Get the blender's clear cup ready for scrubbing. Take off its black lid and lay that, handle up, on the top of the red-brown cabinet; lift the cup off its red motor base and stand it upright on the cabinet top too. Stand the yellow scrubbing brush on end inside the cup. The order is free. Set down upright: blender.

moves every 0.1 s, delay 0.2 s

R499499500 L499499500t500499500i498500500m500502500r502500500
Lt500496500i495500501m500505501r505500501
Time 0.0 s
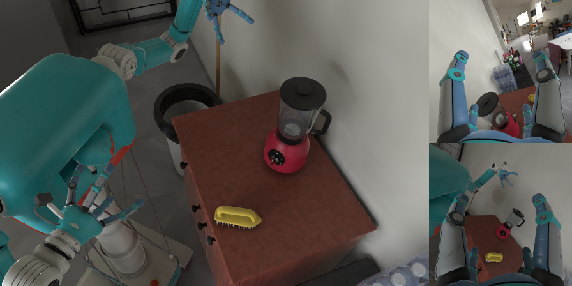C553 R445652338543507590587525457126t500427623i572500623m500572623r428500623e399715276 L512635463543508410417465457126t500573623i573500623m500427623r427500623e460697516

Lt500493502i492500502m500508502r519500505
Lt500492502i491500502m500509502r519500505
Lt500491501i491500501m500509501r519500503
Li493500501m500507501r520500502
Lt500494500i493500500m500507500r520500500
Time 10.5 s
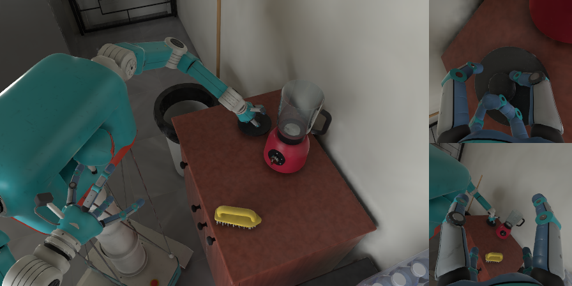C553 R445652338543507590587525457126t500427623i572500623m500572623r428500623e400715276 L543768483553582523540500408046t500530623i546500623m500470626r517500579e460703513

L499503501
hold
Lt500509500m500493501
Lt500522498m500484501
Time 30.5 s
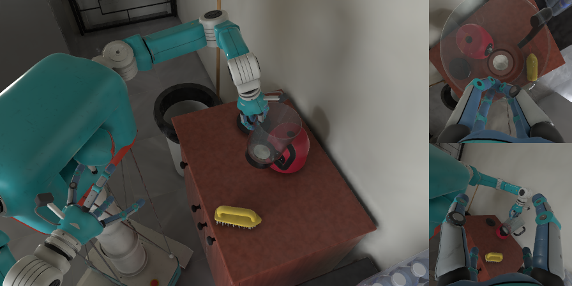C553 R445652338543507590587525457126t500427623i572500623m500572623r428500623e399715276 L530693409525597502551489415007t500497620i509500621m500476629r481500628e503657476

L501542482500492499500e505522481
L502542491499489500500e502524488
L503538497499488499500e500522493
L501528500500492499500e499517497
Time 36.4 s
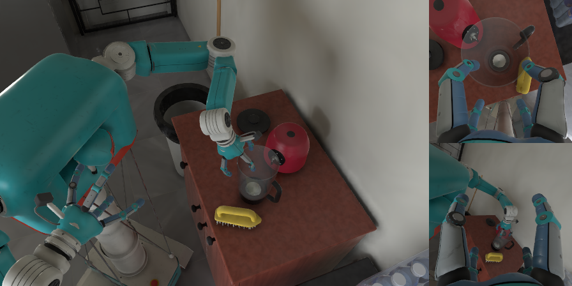C553 R445652338543507590587525457126t500427623i572500623m500572623r428500623e400715276 L518718397541591503564474428095t500554623i553500623m500446623r446500624e505671467

L464514468497503484500e505491451
L465523472498504483500e502492446
L470531478498504483500e496498443
L475536484498504484500e491504445
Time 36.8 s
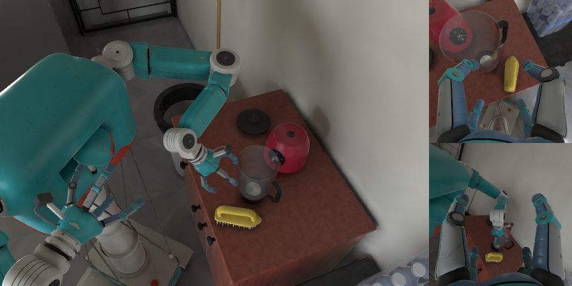C553 R445652338543507590587525457126t500427623i572500623m500572623r428500623e399715276 L503724384563578498551457426095t500554623i554500623m500446623r446500624e507669445

L480538490498503484500e487507447
L483539495497503484500e482510448
L486537498498504484500e479514453
L489532499498503485500e476517458
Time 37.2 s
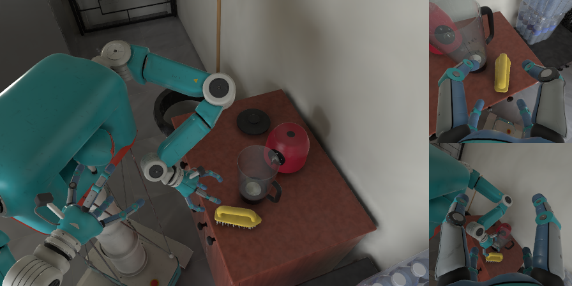C553 R445652338543507590587525457126t500427623i572500623m500572623r428500623e400715276 L495740378580559491534443425095t500554623i554500623m500446623r446500624e501672421

L492524500498502489500e480517471
L495515501499502493500e486513483
L497507501500501497500e493506492
hold
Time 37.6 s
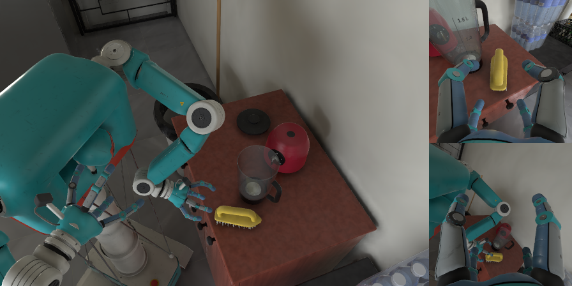C553 R445652338543507590587525457126t500427623i572500623m500572623r428500623e399715276 L492751378589544486520436426095t500554623i554500623m500446623r446500624e492679408

hold
hold
L505504501e499497497
L512510502e497494493
L517513502e495492490
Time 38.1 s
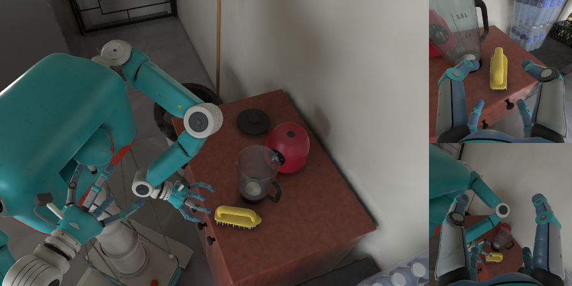C553 R445652338543507590587525457126t500427623i572500623m500572623r428500623e399715276 L492752378589543486519436425095t500554623i554500623m500446623r446500624e492678407

L520514501500501500500e497495494
L519513500e500502501
L517511499e501504503
L514509499
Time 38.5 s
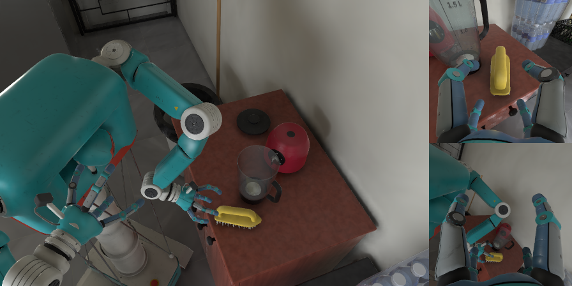C553 R445652338543507590587525457126t500427623i572500623m500572623r428500623e400715276 L500758378589543486519436425095t500554623i554500623m500446623r446500624e491677405

L511507499
L506503499
hold
hold
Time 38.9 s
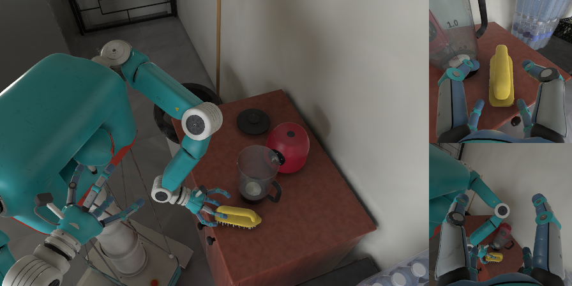C553 R445652338543507590587525457126t500427623i572500623m500572623r428500623e399715276 L506762377589543486519436425095t500554623i554500623m500446623r446500624e491678406

hold
Lt500480500i482500500m500518500r517500500
Lt500475501i485500501
Lt500476500i486500501
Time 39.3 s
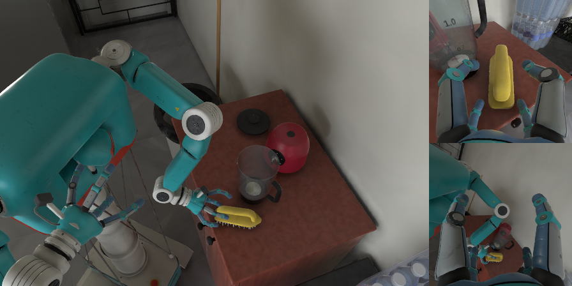C553 R445652338543507590587525457126t500427623i572500623m500572623r428500623e399715276 L506762377589543485519436425089t500550624i551500624m500448623r449500624e491678406

Lt500484499i488500501r508500499
Li488500500m500510499r511500498
Li487500500m500514498r515500497
Lt500494499i487500499m500518497r517500497
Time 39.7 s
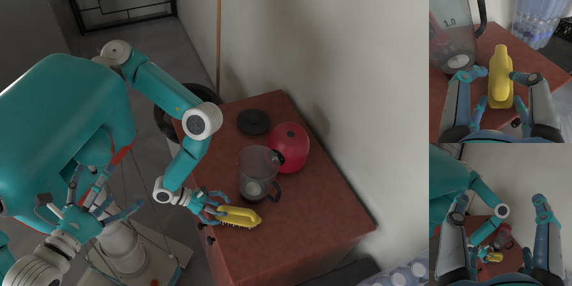C553 R445652338543507590587525457126t500427623i572500623m500572623r428500623e399715276 L506762377589543485519436425053t500526624i534500625m500459624r459500624e491678406

Lt500494499i490500499r518500497
Lt500493498i486500497m500518496r518500496
Lt500493498i486500496
hold
Lt500500499m500506499r504500499
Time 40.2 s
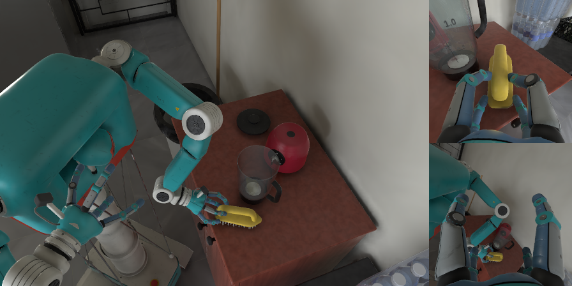C553 R445652338543507590587525457126t500427623i572500623m500572623r428500623e399715276 L506762377589543486519436425050t500523624i526500625m500460624r461500624e491678406

L499497501m500509499r507500499
L499488501t500499498m500513498r510500498
L499479500t500497498m500516497r514500497
L499476500t500495498m500518497r517500497
L499478501t500493498m500518496r518500496
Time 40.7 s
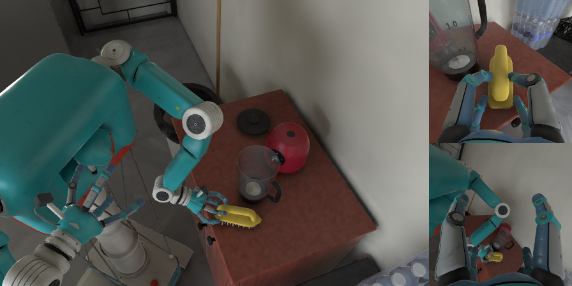C553 R445652338543507590587525457126t500427623i572500623m500572623r428500623e399715276 L506759377589543485519436425052t500525623i525500625m500460624r459500624e492674406

L500486501
hold
hold
hold
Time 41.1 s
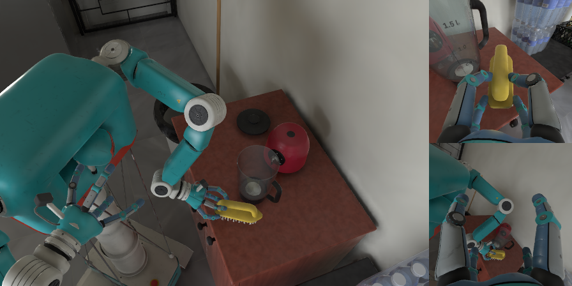C553 R445652338543507590587525457126t500427623i572500623m500572623r428500623e399715276 L506752378589544486519436425051t500524623i525500625m500460624r460500623e493669407

L500490492500499503500
L502480484500498507500
L504469477500497511500
L506461472500497515500e505456509
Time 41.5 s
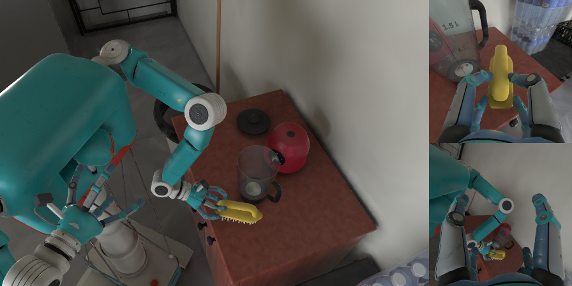C553 R445652338543507590587525457126t500427623i572500623m500572623r428500623e399715276 L506750375587547487522437425051t500524623i525500625m500460624r460500623e494664407

L508455471499497517500
L510452473499496518500
L513450479500496518500
L514449484499496518500
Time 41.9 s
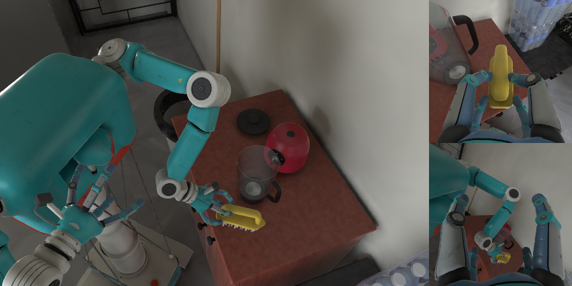C553 R445652338543507590587525457126t500427623i572500623m500572623r428500623e399715276 L509733363575566491540444427051t500524623i525500625m500460624r460500623e497645413

L515448491499496518500
L517447499499497517500
L518448507499497517500
L518449514500496518500
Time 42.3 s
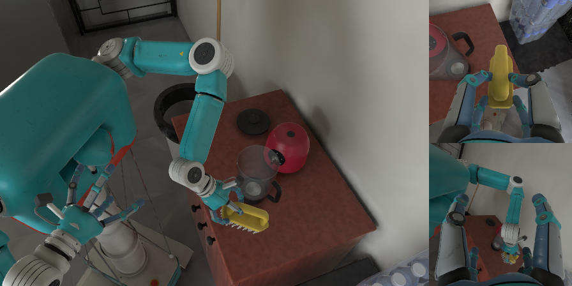C553 R445652338543507590587525457126t500427623i572500623m500572623r428500623e399715276 L516712357554584494559458431051t500524623i525500625m500460624r460500623e498633426

L516453521500496518500
L515456526500496517500
L514462530500496517500
L512469532500496518500
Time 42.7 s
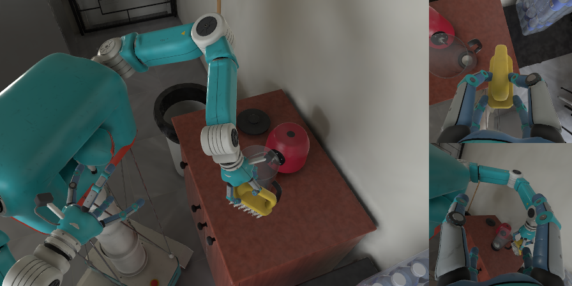C553 R445652338543507590587525457126t500427623i572500623m500572623r428500623e399715276 L523691364529596496572475435051t500524623i525500625m500460624r460500623e500627439

L512477533500496518500
L512485534500496518500
L513493537500496518500e503507517
L515500539500496518500
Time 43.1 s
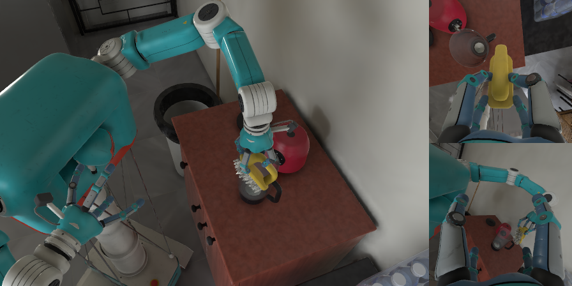C553 R445652338543507590587525457126t500427623i572500623m500572623r428500623e399715276 L528679378502600496580496440051t500524623i525500625m500460624r460500623e501628448

L517509541500496517500
L517514539500496515500
L514514531500498511500
L509510521500499506500
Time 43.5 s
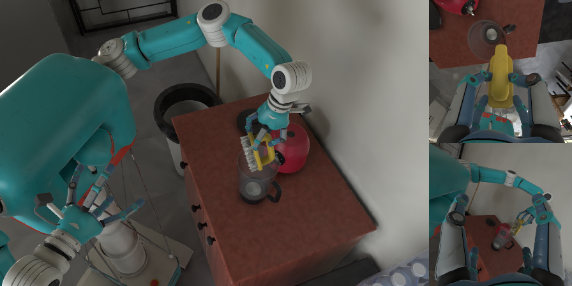C553 R445652338543507590587525457126t500427623i572500623m500572623r428500623e399715276 L535681395475597495582518445051t500524623i525500625m500460624r460500623e503635455

L504504510500499503500
L500499503
hold
hold
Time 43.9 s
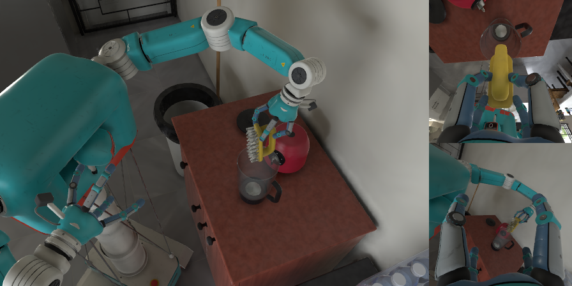C553 R445652338543507590587525457126t500427623i572500623m500572623r428500623e399715276 L539685403467594494581525447051t500524623i525500625m500460624r460500623e504638456

L498510501
L498522501
L498533502
L498539501
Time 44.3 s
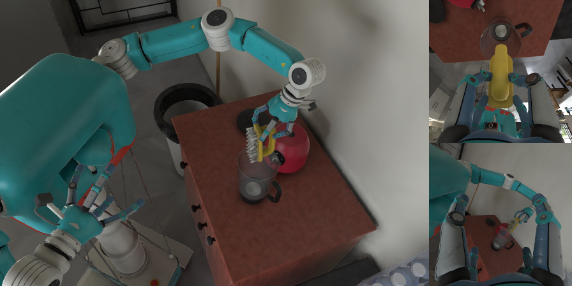C553 R445652338543507590587525457126t500427623i572500623m500572623r428500623e399715276 L538689403467594494581525447051t500524623i525500625m500460624r460500623e504640457

L498542501
L498543500
L499543500
L499542501e503518496
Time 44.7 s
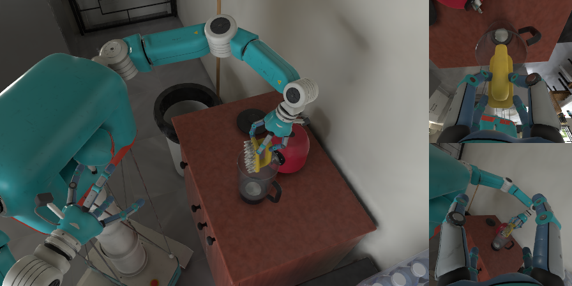C553 R445652338543507590587525457126t500427623i572500623m500572623r428500623e399715276 L538707403467594494581525447051t500524623i525500625m500460624r460500623e506649458

L500536501
L499531500
L499523500
L499517501
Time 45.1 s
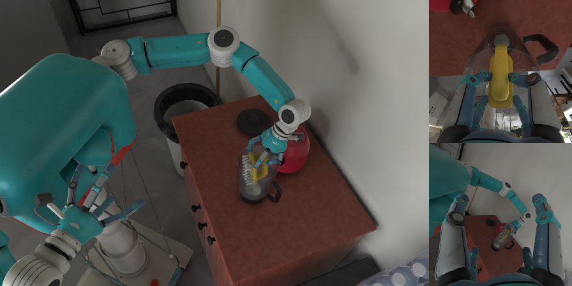C553 R445652338543507590587525457126t500427623i572500623m500572623r428500623e399715276 L538725403467594494581525447051t500524623i525500625m500460624r460500623e507657456

L499513501
L499511501t500499500m500505499r505500500
L499505500t500498500m500508498r508500499
L500501500t500496500m500511498r511500499
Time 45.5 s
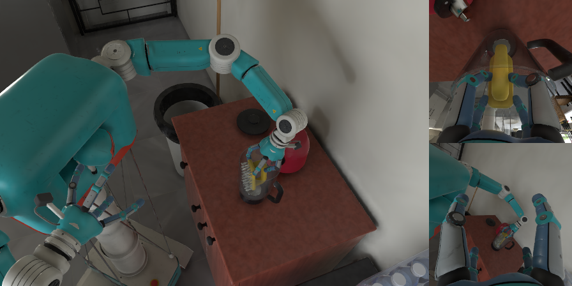C553 R445652338543507590587525457126t500427623i572500623m500572623r428500623e399715276 L538733403467594494581525447051t500524623i525500625m500460624r460500623e507660456

Lt500495500m500515497r515500498
Lt500494499m500518496r517500497
Lt500504499i504500500m500510498r507500499
L499501501t500510499i507500500m500507499r502500500
Lt500515498i509500500m500503499r497500500
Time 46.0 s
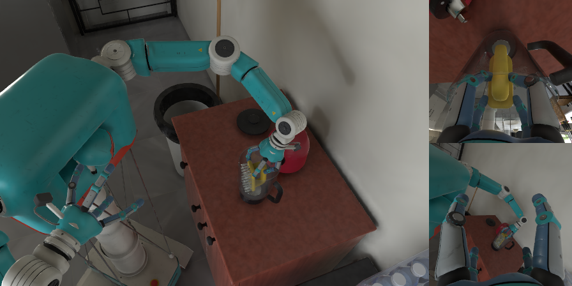C553 R445652338543507590587525457126t500427623i572500623m500572623r428500623e399715276 L538734403467594494581525447051t500524624i525500625m500460623r460500624e507661456

Lt500516498i509500500m500500499r493500500
Lt500517498m500496500r491500499
Lt500510500i503500500m500491501r493500499
hold
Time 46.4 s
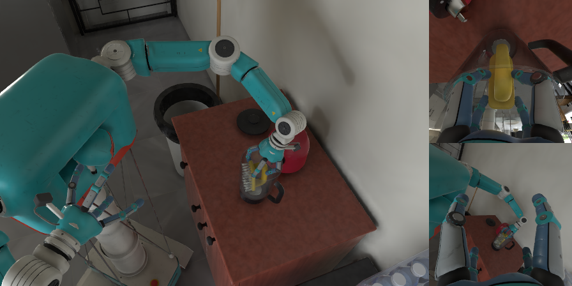C553 R445652338543507590587525457126t500427623i572500623m500572623r428500623e399715276 L538734403467594494581525447064t500538622i533500625m500461622r454500624e507661456

Li492500500m500497501r504500501
Li490500500m500496501
Li493500500
Li498500500m500495500r503500500
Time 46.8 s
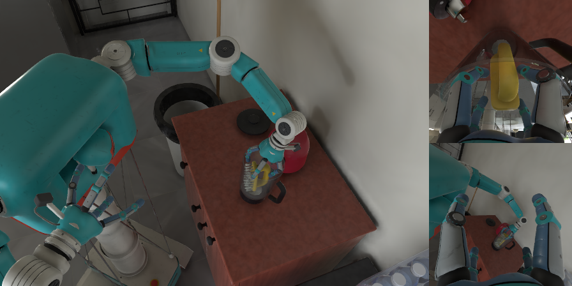C553 R445652338543507590587525457126t500427623i572500623m500572623r428500623e399715276 L538734403467594494581525447073t500544623i531500625m500457624r450500623e507661456

hold
Lm500495499
L499497500
L499490500
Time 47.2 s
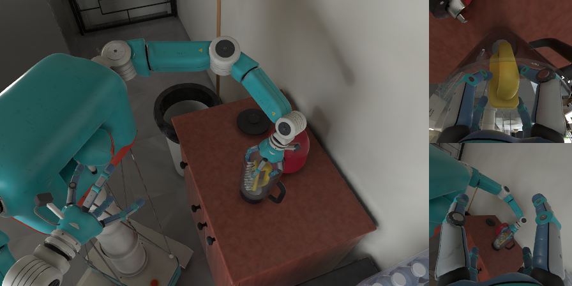C553 R445652338543507590587525457126t500427623i572500623m500572623r428500623e399715276 L538734403467594494581525447074t500544623i527500625m500457624r454500624e507661456

L500481501
L500478501
L499482501m500503500
L499490500t500502500
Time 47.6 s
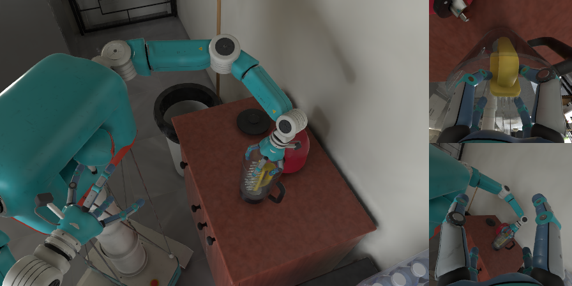C553 R445652338543507590587525457126t500427623i572500623m500572623r428500623e399715276 L538731403467594494581525447077t500544623i528500625m500454623r455500624e507659456

Lt500503500i501500499m500503500
L499498500r499500500
Li502500499
L499496500t500499501i519500499m500498500
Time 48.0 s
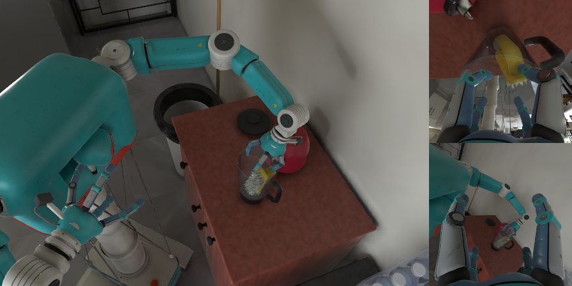C553 R445652338543507590587525457126t500427623i572500623m500572623r428500623e399715276 L538726403467594494581525447078t500547623i528500625m500456623r455500624e507656457

L499487500t500507501i527500499m500490500r491500500
L499476501t500516501i532500499m500481500r483500500
L496465502500500499500t500524500i531500499m500475500r476500500
L491459504499500498500t500517500i522500499m500480499r480500499
